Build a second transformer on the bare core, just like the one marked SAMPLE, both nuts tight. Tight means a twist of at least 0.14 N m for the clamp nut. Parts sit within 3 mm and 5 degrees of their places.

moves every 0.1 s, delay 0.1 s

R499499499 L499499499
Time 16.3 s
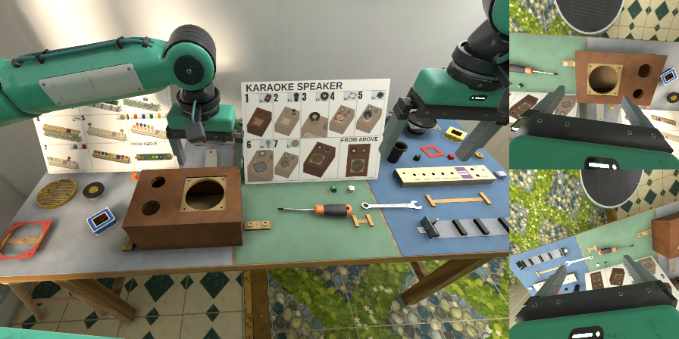C547 R567569321500600500400500507110e647528274 L478594339500600500400500507110e387551323

B501497502
B504488507
B509477513
B514465519
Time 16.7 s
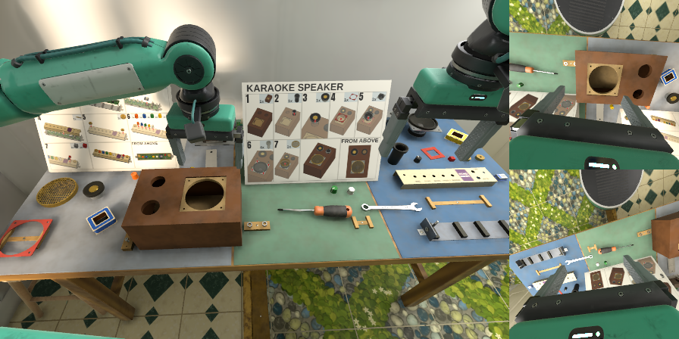C547 R568569321500600500400500507110e648528274 L478594339500600500400500507110e388551324

B517456525
B520448530
B523442533
R500499498 B525439535
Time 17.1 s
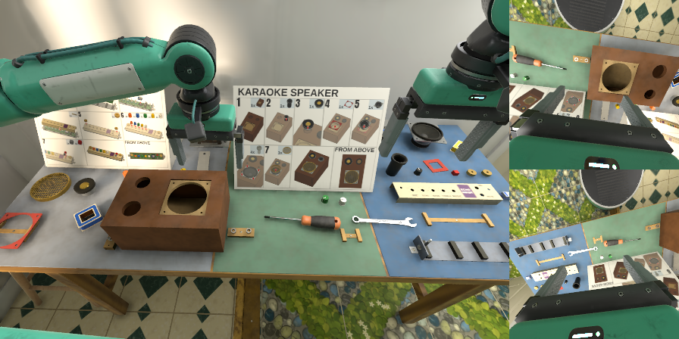C547 R567569321499600500400499507110e645528271 L477594340499600500400499507110e386551325

B524430529
B527418529
B527422529
B521444530
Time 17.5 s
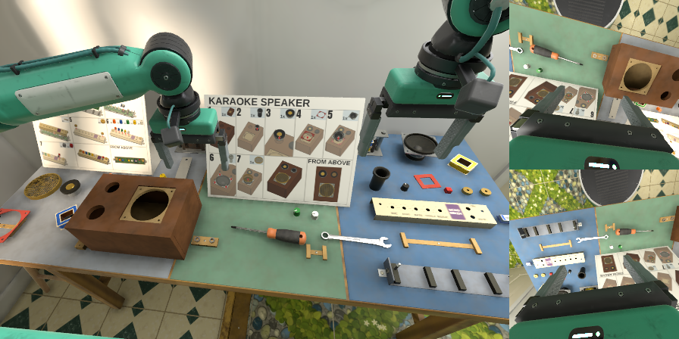C547 R554572322498600500400498508110e620525282 L464594341498600500400498508110e358555321

B517463526
B512475521
B506483513
B500492505
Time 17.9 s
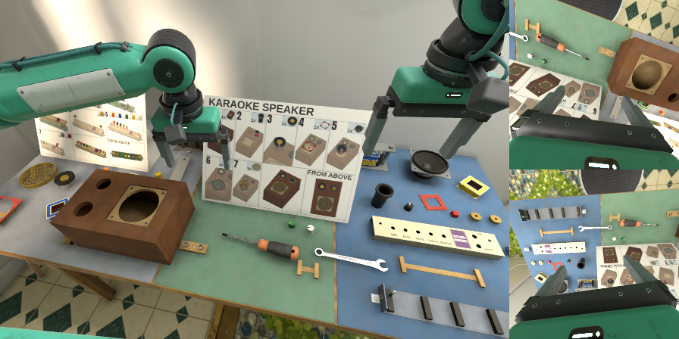C547 R560569321500600500400500507110e636525281 L470594340500600500400500508110e374553321

hold
hold
hold
L504503505
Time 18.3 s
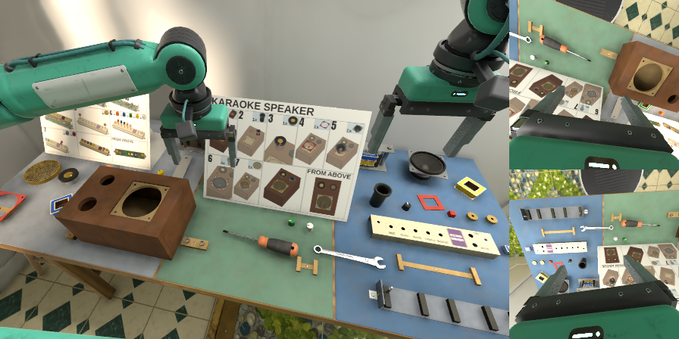C546 R563569324500600500400500507110e641527284 L473594343500600500400500507110e381553327

hold
hold
hold
hold
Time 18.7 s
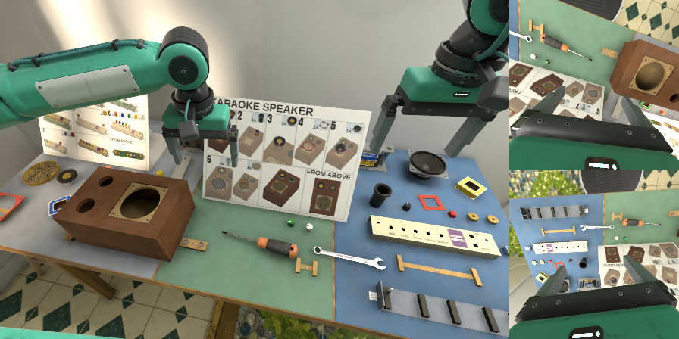C547 R564570324500600500400500507110e641527282 L474594343500600500400500507110e381553326

hold
hold
R499501501 L492502506
L483501512500501500492
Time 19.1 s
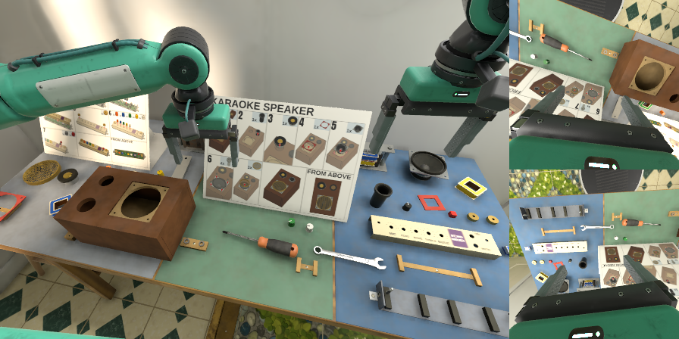C547 R564570324500600500400500507110e641527282 L474594343500600500400500508110e381553326

L472501521
L465502528500501500489
L460502533500502500500
L458502534500502500494
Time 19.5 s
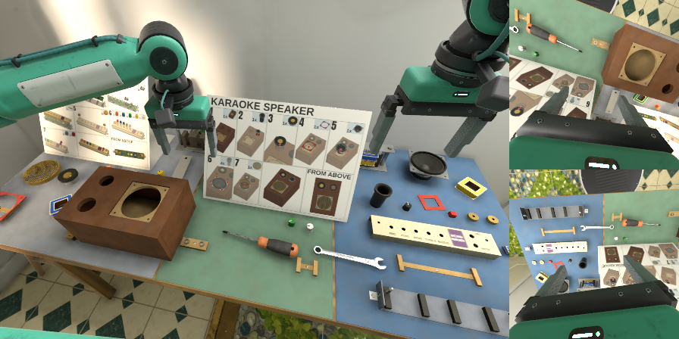C547 R564570324500600500400500507110e641527282 L462594352500600500400500509095e375554322

L459502536500502500500
L461502539500502500492e493495494
L467502544500502500500
L474502548501502500493
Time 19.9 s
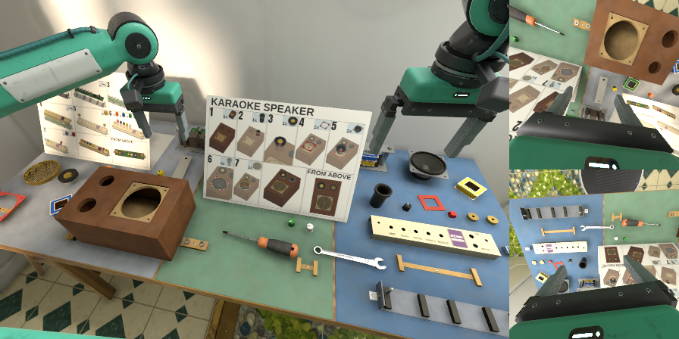C547 R564570324500600500400500507110e641528282 L445594367500600499401500512081e368556316

L483503551501502500500
L492502554500502500493
R499501502 L502502555500502501500
L510502554501502501494e541489527
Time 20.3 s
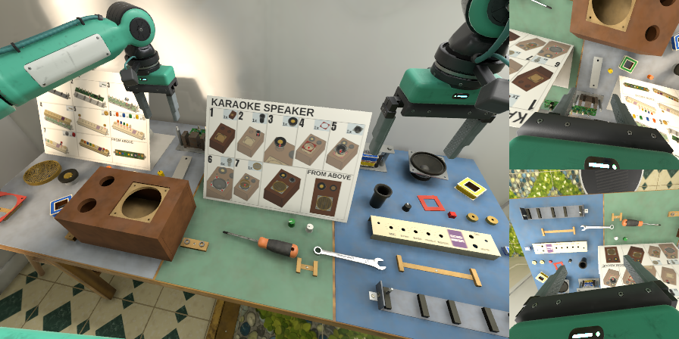C547 R564570324500600500400500507110e641528282 L439595388500600499401501515067e374556321

L515501554501502500500
L517500553501502500495
L517501550501502500500
L516503545501502500500
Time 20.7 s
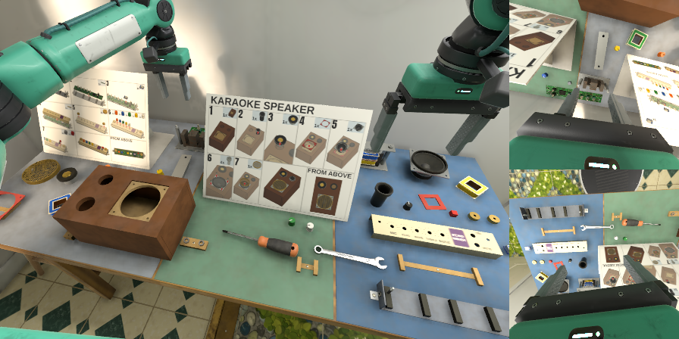C547 R564569324500600500400500507110e641527282 L445593410500600499402501518056e392553332

L512503535
L508502525501501501500
L504501514
L502501506501500500497
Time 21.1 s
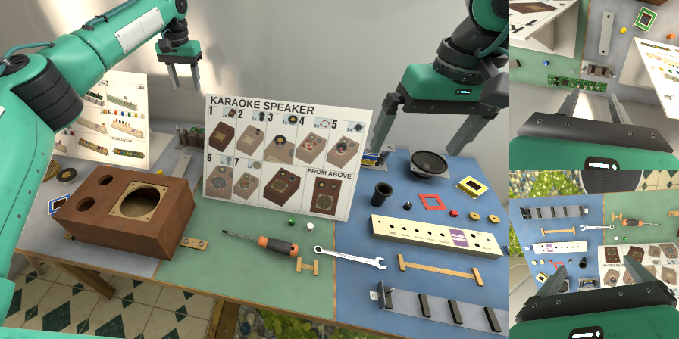C547 R564569324500600500400500507110e641527282 L449593422500600499402500520056e411552339

hold
hold
hold
hold
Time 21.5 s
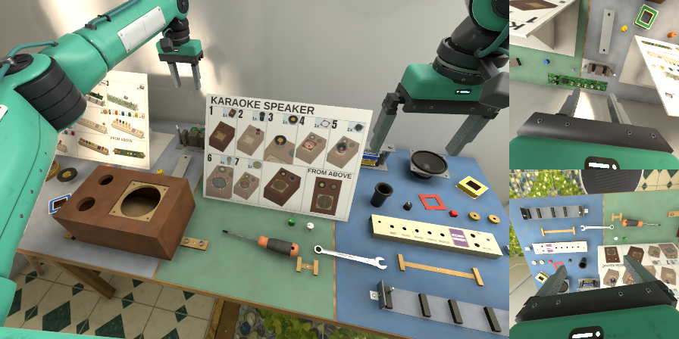C547 R564569324500600500400500507110e641527282 L449593422500600500402500520053e413552339

hold
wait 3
L499503503
L499504505
hold
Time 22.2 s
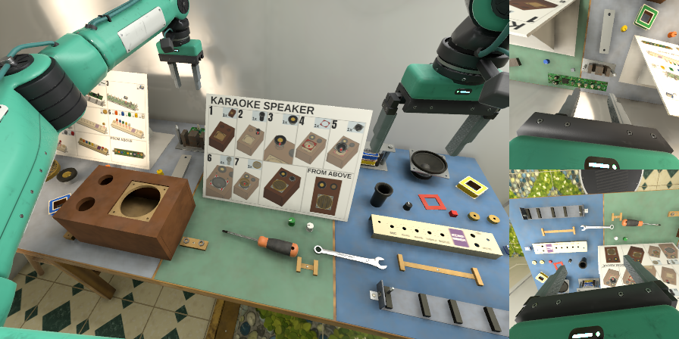C547 R564569324500600500400500507110e641527282 L449593423500600500402500520053e413552339

hold
hold
L498505502500507501500
L497509502500514502500e496495498
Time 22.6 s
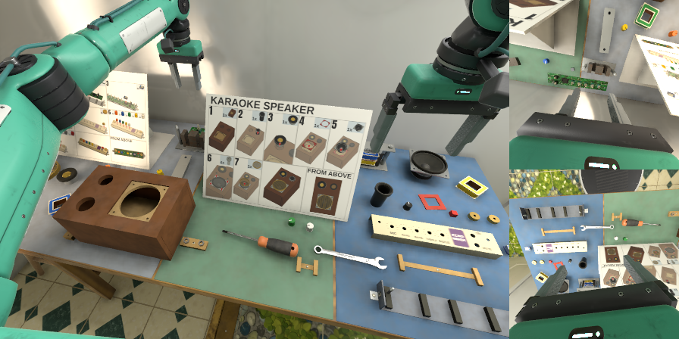C547 R564569324500600500400500507110e641527282 L449594423500600500402500520053e413552339

L497511502500518502500
L497510502500518502500
L497511501500518502500
L497511501500518502500
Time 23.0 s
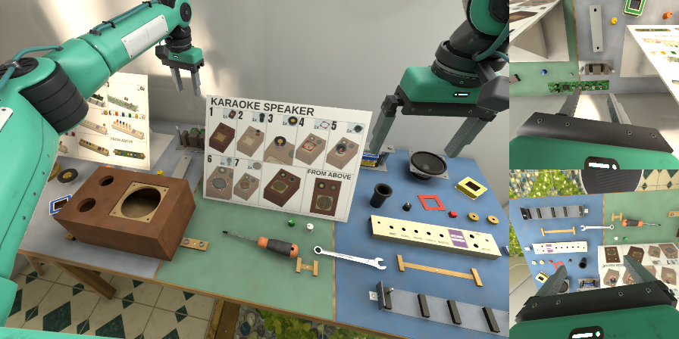C547 R564570324500600500400500507110e641527282 L448598423497600501409497542053e412554339

L497511501499519502500
L498511502499519502500
L498511502499518502500
L497511501499518502500
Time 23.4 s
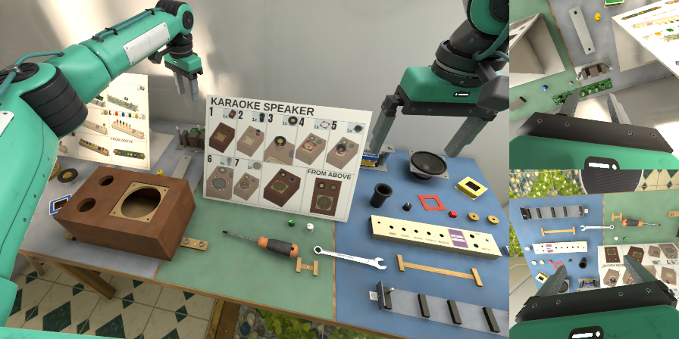C547 R564570324500600500400500507110e641527282 L447601422495600501422495563053e412555339

L497511501499518502500
L497510502499518502500
L498510502499518502500e497496498
L498511501499518503500
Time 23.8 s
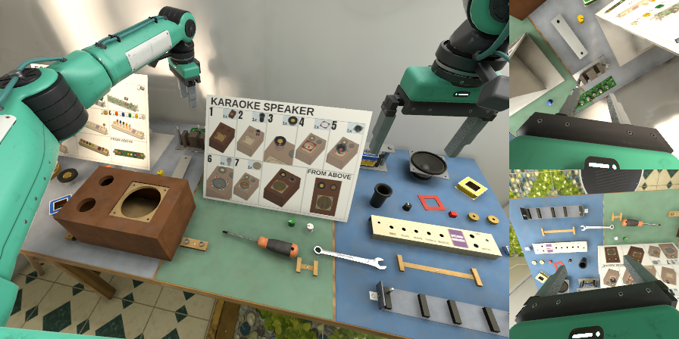C547 R564570324500600500400500507110e641527282 L447605422492600502444494583053e411557339

L498511501499518503500
L498511501498518502500
L497511502498518502500
L497512502498519502500
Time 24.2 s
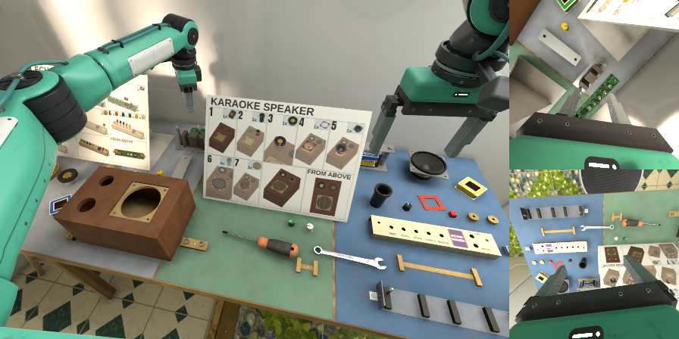C547 R564570324500600500400500507110e641527282 L446609422489599503466494594053e410558339

L498512501498518503500
L498513501498518503500
L498515501498518502500
L497518501497517502500
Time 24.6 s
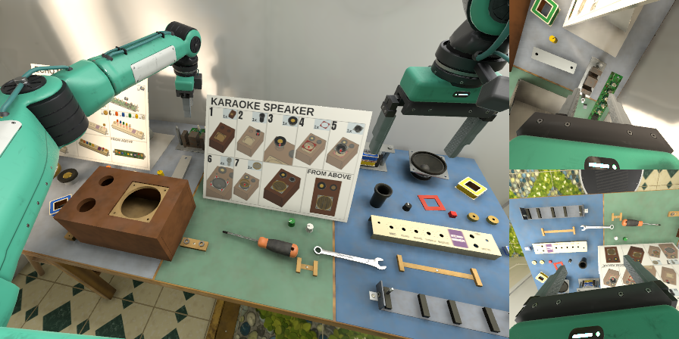C547 R564570324500600500400500507110e641527282 L445613421485599503496496600053e410560339

L497523501498515502500e499502500
L498527502498512502500e501503500
L499525502499507501500
L500521502
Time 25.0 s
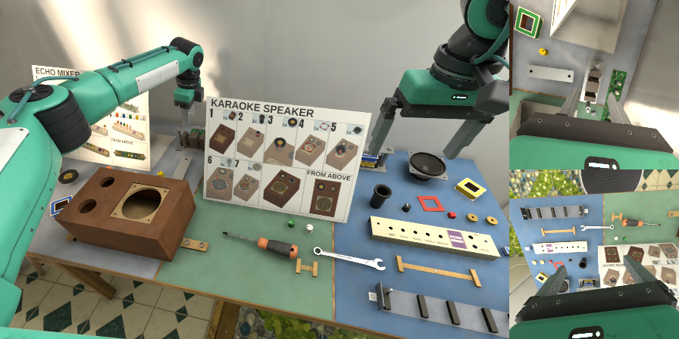C547 R564570324500600500400500507110e641528282 L444622421483599503518500598053e410564339

L500511502500501500500
L499507501
L499504502
hold
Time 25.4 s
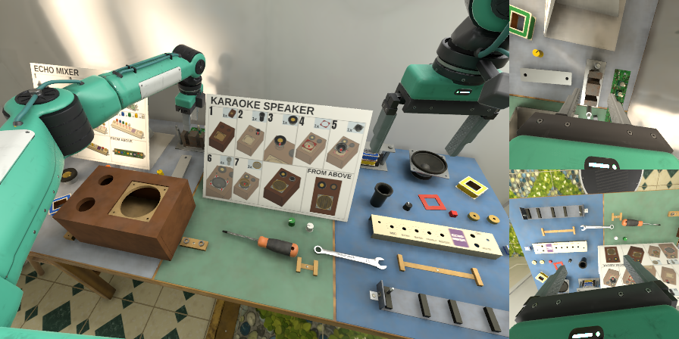C547 R564569324500600500400500507110e641527282 L444626421483598503521500598053e410565339

hold
L499502502
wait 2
L499508501
L499515501500499499500
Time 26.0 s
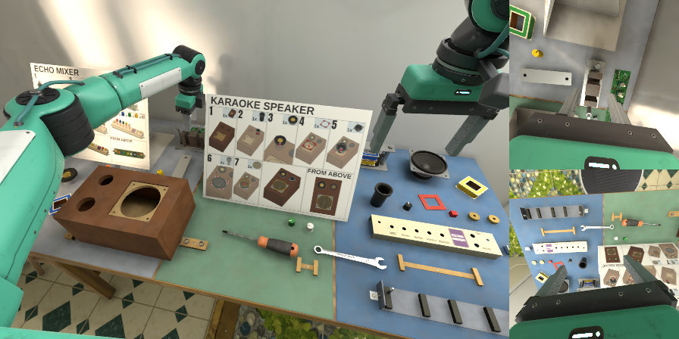C547 R564569324500600500400500507110e641527282 L444627421483598503521500598053e410565339

L499521501
L500523502
L500524501
L500523502
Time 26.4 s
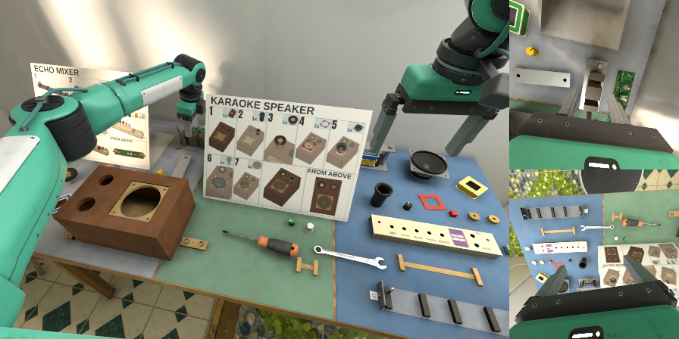C547 R564569324500600500400500507110e641527282 L444634421483599503520500598053e411569339

L500519502
L500516502
L499510502
L499507502
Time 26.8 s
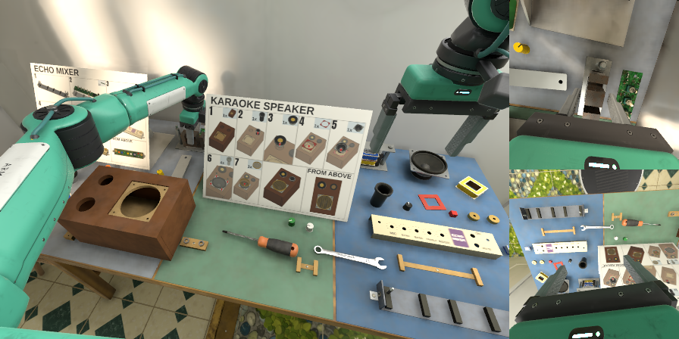C547 R564569324500600500400500507110e641527282 L444641421483599503520500598053e412573338

hold
hold
L499502502500500500467
hold
